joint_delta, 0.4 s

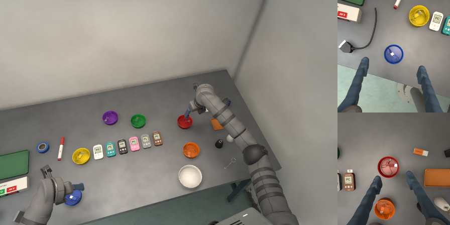R joints 73 10 -54 58 88 -113 -124, 731 -88 146, 26 6 -96, 30 -95 2, 64. L joints 112 106 -105 130 -139 108 6, 351 528 173, 26 14 -96, 30 -95 -6, 124. Camera 19 162 1227, 56 -9 -83, -10 -99 4

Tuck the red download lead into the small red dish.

R488666508761685348665559 L488446584438535636414500
